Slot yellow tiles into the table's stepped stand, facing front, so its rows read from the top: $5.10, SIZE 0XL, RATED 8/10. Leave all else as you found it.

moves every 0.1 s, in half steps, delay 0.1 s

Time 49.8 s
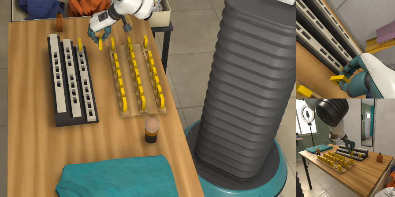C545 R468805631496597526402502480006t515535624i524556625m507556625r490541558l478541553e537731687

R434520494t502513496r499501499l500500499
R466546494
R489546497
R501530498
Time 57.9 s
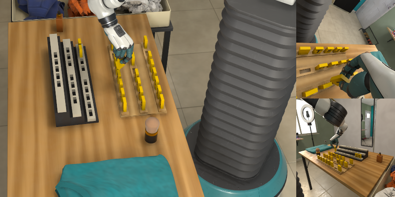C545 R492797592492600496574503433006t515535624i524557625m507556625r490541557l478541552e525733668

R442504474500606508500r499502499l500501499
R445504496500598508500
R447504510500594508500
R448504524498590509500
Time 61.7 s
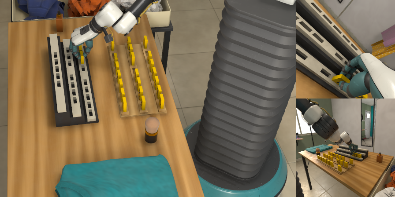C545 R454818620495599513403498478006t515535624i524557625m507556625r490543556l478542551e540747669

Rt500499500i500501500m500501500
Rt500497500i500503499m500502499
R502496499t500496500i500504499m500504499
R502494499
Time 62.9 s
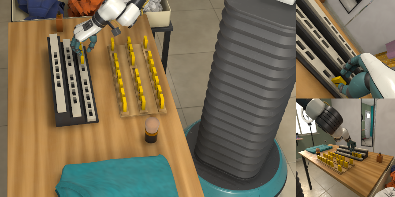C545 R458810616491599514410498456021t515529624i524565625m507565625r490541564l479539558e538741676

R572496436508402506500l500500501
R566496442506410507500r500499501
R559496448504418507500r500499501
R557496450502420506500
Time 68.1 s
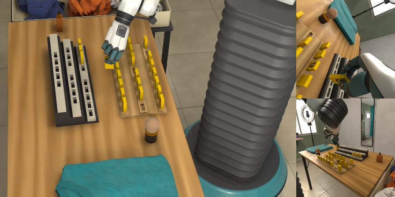C545 R482795590457590501495499400006t515536624i524558625m506557625r490542556l478542551e536734684

R422518551501612504500
R417534555501620504500
R422550551501612502500
R433562544501598502500
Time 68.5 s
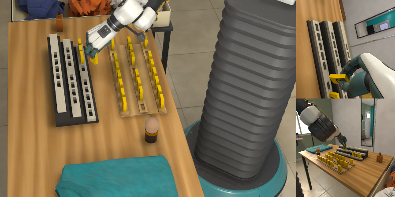C545 R466800602471591531425498433006t515536624i524558625m506557625r490542556l478542551e545749671

R447564536502578501500
R469548523502550501500
R487524512503526503500
R498510507
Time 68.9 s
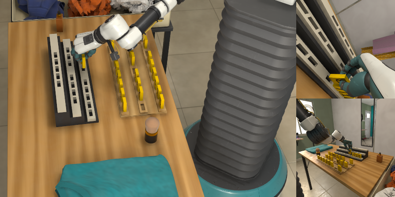C545 R457811609488590541403499475006t515536624i524558625m506557625r490542556l478542551e545755650

hold
hold
hold
R502498499502500499500
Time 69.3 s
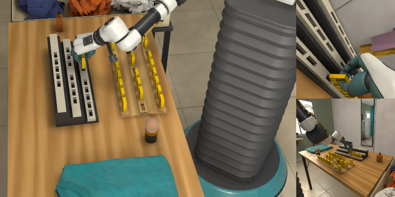C545 R457812609488590542403498477006t515536624i524558625m506557625r490542556l478542551e545755648

R500504500506500498500
R500508500508500498500
R502508499506500498500
R504504499
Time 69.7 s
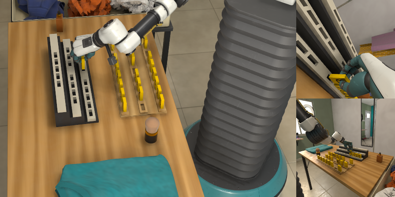C545 R456814610489588545403500477006t515536624i524558625m506557625r490542556l478542551e545755646

R502504499502500499500
R502506499
R502506499
R502506499
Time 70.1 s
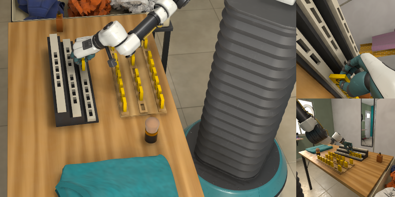C545 R457815610489588546403500477006t515536624i524558625m506557625r490542556l478542551e545756644

R502508499
R502508499t499511497i499496499m500492497r500501500
R502504499
R502500499
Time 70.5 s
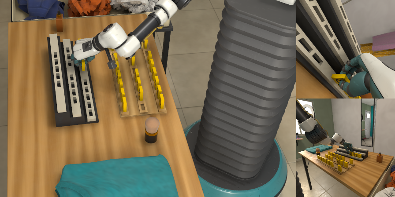C545 R456818610490588546403500477007t515536624i524558625m507557625r490543556l478542551e546756643

hold
hold
Ri499497499m499493496
Rt500505498i500498499m499496498
R502498499t500499500i500501500m500501500
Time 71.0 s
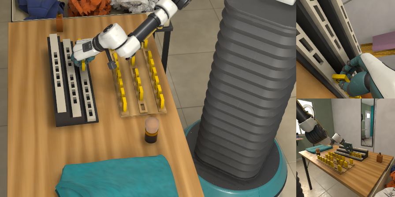C545 R456818610489588546403500477007t515536624i524558625m507557625r490543556l478542551e546756643

Rt500498500i500502500m500502500
Rt500496500i500505500m501505500
hold
R502494499i500502500m500504500r500499501l500499501
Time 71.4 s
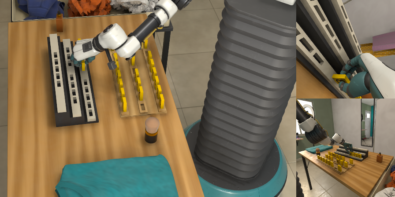C545 R456818609489588546403500477013t515533624i524561625m507561625r490543556l478542551e546756643

R502486499r500500503
R502474499500498500500t500497500i500502500m499503500r500498506l501498505
R504454499500492500500r500499504l501499504
R509438496498482499500t500498500r500497504l501498504
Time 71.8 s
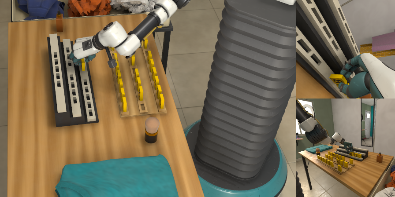C545 R457815609489588546403500476019t515530624i524564625m507564625r490542560l478540554e545756644

R516440490497452497500r500498503l501498503
R525460485496424493500r500499503
R532482488496406486500l500500502
R535496491497400482500r500500502
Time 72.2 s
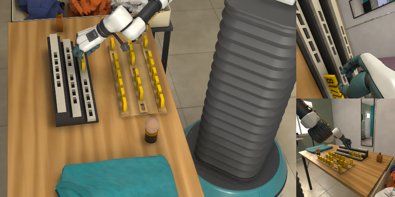C545 R460805607475590537420503440021t515529624i524565625m506565625r490540564l479538558e544752660

R532502498497408482500r500500502
R528502505497422482500l500501501
R525502510497434482500
R524502514500440484500
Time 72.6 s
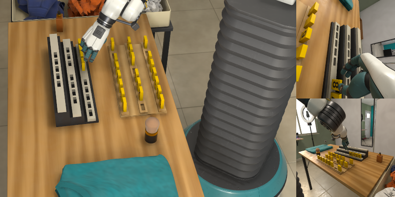C545 R465806606469593521465509407021t515529624i524565625m506565625r490540566l479539559e536737679

R523502519500444484500
R524502521500446484500
R525502526500444485500
R529502532502442485500
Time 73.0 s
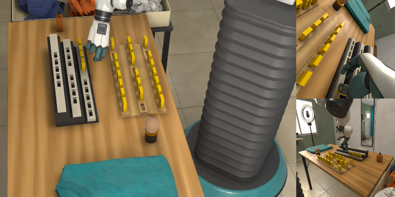C545 R470807610474596509507511401021t515529624i524565625m506565625r490540566l479539559e527723683

R530500536502440483500
R536500542504434483500
R546500558503418481500
R558502572505406480500
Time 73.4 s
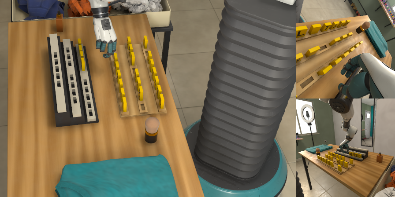C545 R478809618484599500556509418021t515529624i524565625m506565625r490540566l479539559e522717681

R568504588508396482500
R574506601508390483500
R571506599509394487500
R562504587509410494500
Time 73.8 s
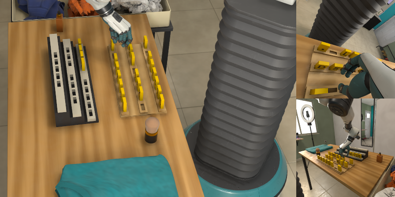C545 R492810637497600497598502478021t515529624i524565625m506565625r490540566l479539559e523721680

R545500561505438497500
R524498535504466499500
R509498512502486499500
hold
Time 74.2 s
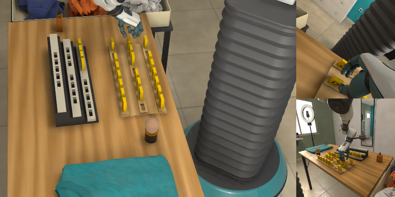C545 R500811648500600499598500517021t515529624i524565625m506565625r490540566l479539559e525719684

hold
hold
R500506500502502501500
R499518498t500504500i500496500m500495500
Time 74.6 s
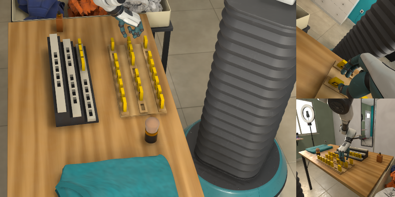C545 R500811648500600500598500518021t515529624i524565625m506565625r490540566l479539559e525719684

R501524498
R503526497t500504500i500496500m500495500
R501520498t500504500i500496500m500495500
R501512498t500504500i500496500m500495500
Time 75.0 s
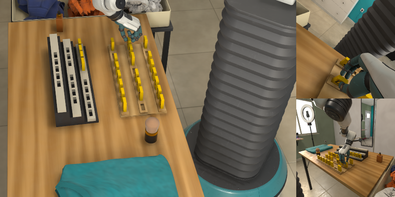C545 R500817648500600500598500517013t515533624i524561625m506560625r490540566l479539559e529726682

Rt500504500i500496500m500495500
R502498499t500499500i500495500m500499500
Rt500504499i499499500m500498499r500501499
Rt501510497i499498499m500496498r500500497l500500498
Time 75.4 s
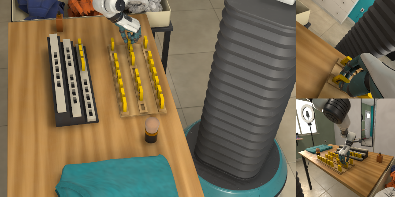C545 R500818648500600500598500518009t515533625i524557626m506557626r490540566l479539559e530729681

R502496499t502515495i499497498m499494497l501500497
R502488499i499495498r500500497
R499474498t501513496i499493498m499493497r500500497l501501497
R497446495500506500500r500500497
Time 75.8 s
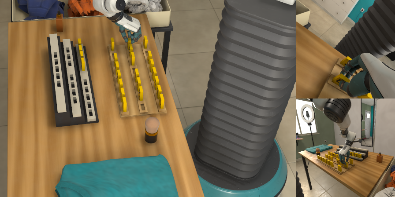C545 R500818648500600500598500518006t515536624i524558625m506557626r490540563l479539557e529728681

R493420489500516500500r500500497l500500498
R485412473500540500500r500500497l500500498
R473422453499568498500
R458448434498596499500r500501497l500501498
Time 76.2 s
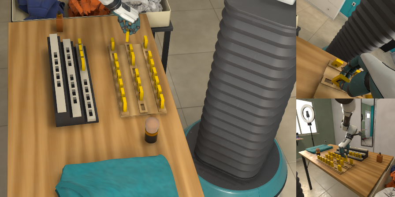C545 R497802644499600501600501498006t515536624i524557626m506557626r490540559l479540554e519708683

R449476424498614499500
R447496423498620499500
R447504423498622501500r499501499l500501499
R453506431498608501500
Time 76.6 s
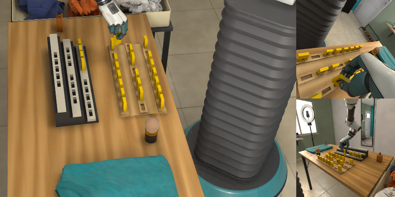C545 R487799629501600501569500427006t515536624i524557626m506557626r491541557l479541552e515697680

R460504440496594501500
R466504449497580503500r500502499
R475502461499560502500
R483500473499542502500
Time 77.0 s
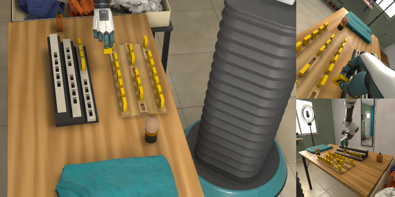C545 R479801617500600500511500401006t515536624i524557626m506557626r490542556l478542551e514694679

R486500479498534501500
R488500478500532500500
R488500478501532502500
R490498478499530502500
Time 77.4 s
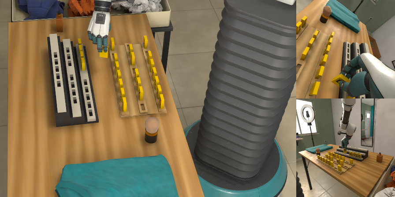C545 R476801613500600500487500401006t515536624i524557626m506557626r490543556l478542551e515698681

R491498480498528501500
R491498480498528501500
R488500476501534502500
R484500471501544502500
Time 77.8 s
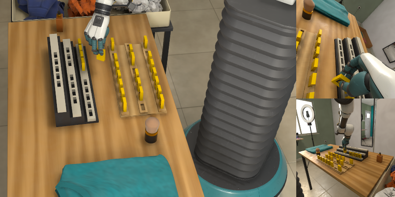C545 R473802609500600499466499406006t515536624i524557626m506557626r490543556l478542551e521709685

R479502466501552502500
R473502459501562502500
R467504451501574502500
R464506447501580502500
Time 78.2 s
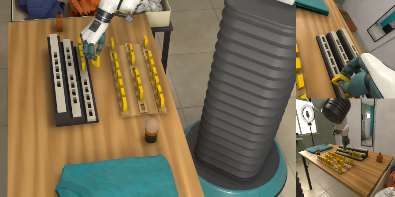C545 R468803601499600500432499427006t515536624i524557626m506557626r490543556l478542551e531729682

R466510447501578502500
R472518458501564502500
R482530472501544502500
R492534486502524501500
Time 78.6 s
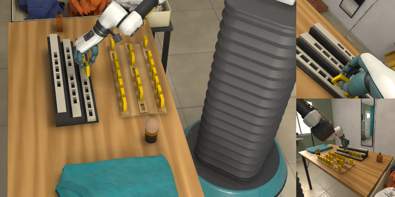C545 R462806591499600500405499468006t515536624i524557626m506557626r490543556l478542551e541750660

R499526496
R500512500
hold
R502498501
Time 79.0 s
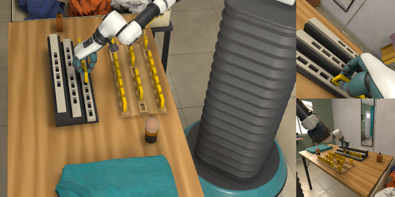C545 R461811590499600501403499475006t515536624i524557626m506557626r490543556l478542551e543754652

hold
hold
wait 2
R500500500496500501500
R498506501494502502500
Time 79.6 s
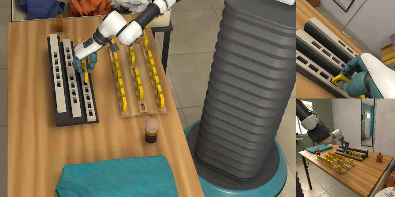C545 R461811591498600501403499475006t515536624i524557626m506557626r490543556l478542551e544754652

R499508502
R500506500499502502500
R502504499
R502506499
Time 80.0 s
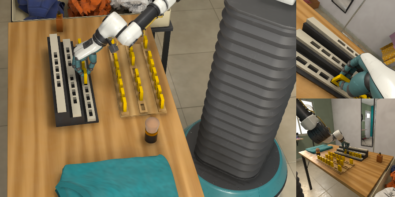C545 R460813591497600498403497476006t515536624i524557626m506557626r490543556l478542551e544754652

R502506499
R502508499
R502508499
R502508499
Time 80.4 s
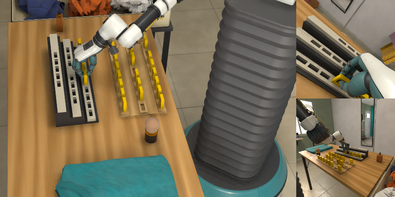C545 R460815591497600498403497476006t515536624i524557626m506557626r490543556l478542551e545755651

R502504499t500512496i498493497
hold
hold
R502498499t501510497i499495498m500495498
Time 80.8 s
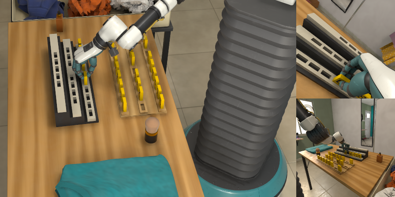C545 R460817591497600498403497476006t514536624i523557625m506557626r490543556l478542551e545755651

Rt500504499i500498499m500498499
Rt500499500i500501500m500501500
Rt500497500i500503500m500503500
Rt500496500i500505500m500505500
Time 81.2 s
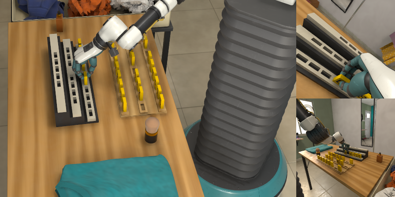C545 R460817591497600498403497476008t514535624i523558625m506558626r490543556l478542551e545755651

R502494499i500504500
R502488499m500504500r500499502l500499501
R502480499t501497500i500503500m500503500r500499504l501497503
R502468499t501498500r500497505l500498505
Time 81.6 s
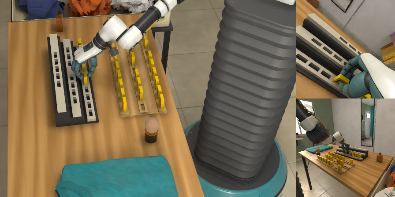C545 R460817591497600498403497476016t514531624i523562625m506562626r490543556l478542551e545755651

R506460498500496500500r500499506l500499503
R517464494502482499500l500500502
R532478488506464500500r500501503l501500502
R557490479511434503500r500500502
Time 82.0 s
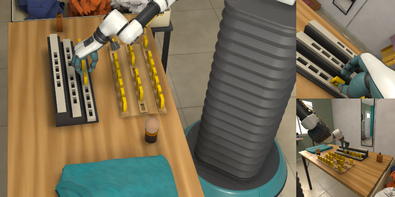C545 R461810590497600498404497471020t515529624i523565625m506565626r490541563l478539556e543753655

R577496472512408507500r500500502
R588496471513396511500l500500502
R588496471509396512500r500499501
R586496472507398513500l500500502
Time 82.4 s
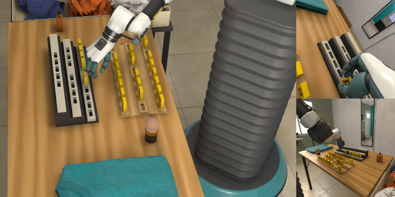C545 R473809586493600503429497429020t515529624i523565625m506565626r490541565l479539557e545752664

R586498472505400513500
R584498472504400514500
R584498472500400515500
R582498473497400513500
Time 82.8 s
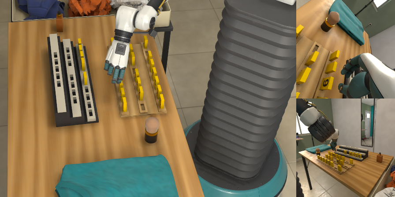C545 R492809580480598498503499400021t515529624i523565625m506565626r490540566l479539560e545749669

R582498475495400512500
R586498474493396512500
R588498471488390511500
R590498471487386507500
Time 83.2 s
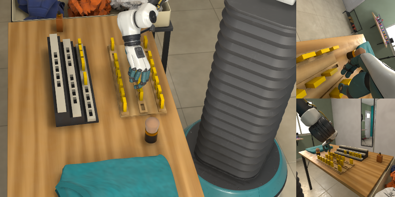C545 R509809575478595479569500428021t515529624i523565625m506565626r490540566l479539560e544750666

R585502470487390505500
R579508471486398502500
R557512479490424501500
R534510487496454499500
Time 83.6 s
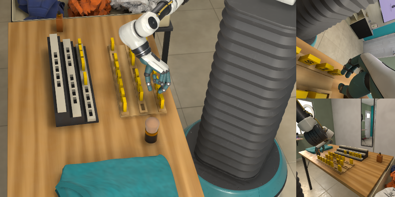C545 R527810568498591458600500497021t515529624i523565625m506565626r490540566l479539560e549757649

R517506494499480498500
hold
hold
R502498499500500500500
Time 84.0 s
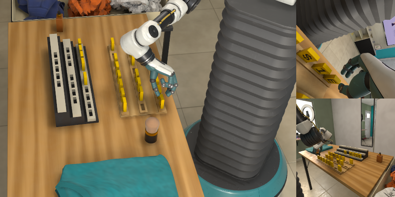C545 R532811567508590457598500518021t515529624i523565625m506565626r490540566l479539560e552759642

R502498499
hold
R502506499
R502516499t500502500i500499500m500497499
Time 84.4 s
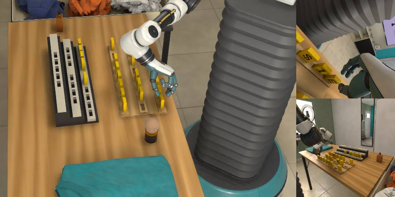C545 R532812567508590457598500518021t515529624i523565625m506565626r490540566l479539560e552759642

R502524499t500505500i500496500m500494499
R500526500
R500522500501500502500t500504500i500496500m500495500
R502514499t500504500i500496500m500496500
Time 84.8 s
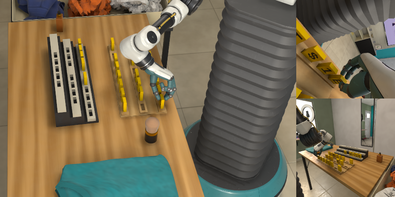C545 R532817567508590457598500518012t515533624i523561625m506559625r490540566l479539560e553760640

R502506499t500504500i500496500m500496500
Rt500499500i500496500m500501500
R502498499t500502500i500499500m500499500
Rt501507498i500499499m500497499l500500499
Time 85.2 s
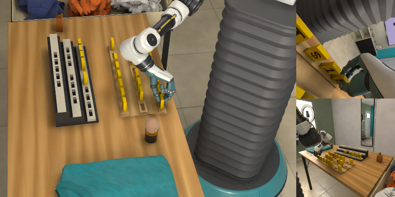C545 R532819567508590457598500518009t515533625i523558625m506558626r490540566l479539560e554760639

Rt502513496i500497499m500494498r500500497l500500497
Rt502515495i499495498m500493497l501500497
Ri499494498r500500497
Rt501513496m499493497r500500497l501501498
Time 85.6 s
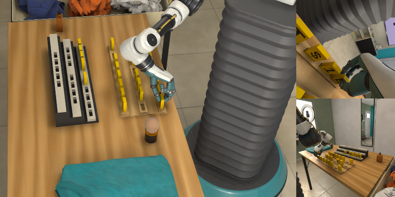C545 R532819567508590457598500518007t515536624i524558625m506557626r490540564l479539557e554760639

R502498501r500500497l501501498
Rr500500497l500500498
R502498499r500500497l500500498
hold
R502496499r500501497l500501498
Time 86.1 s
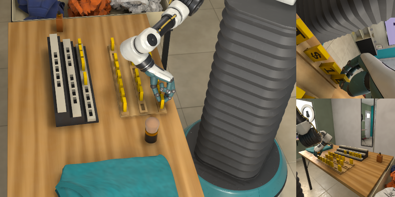C545 R532819567508590457598500518006t515536624i524558625m506557626r490540560l479540554e554760639

R502490499
R502474499
R500442500500502500500r499501499l500501499
R492416502500512500500
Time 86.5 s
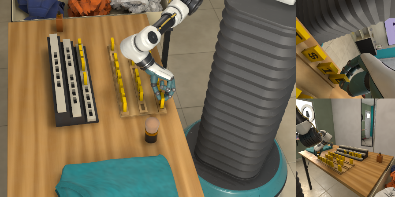C545 R532815567507590457598500518006t515536624i524558625m506557626r490541557l479541552e553760640

R475402507500536500500
R457406511499560498500i499494498r500502499
R442432515499582498500
R434460515498598499500
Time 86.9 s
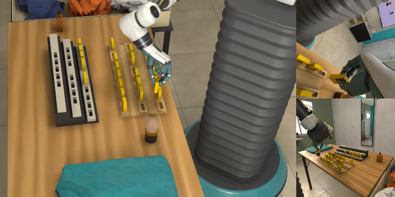C545 R525797568494590457599500487006t515536624i524558625m506557626r490542556l478542551e544754654

R427484515498606499500
R426500511496604499500
R426508509496602499500
R428510508496600501500
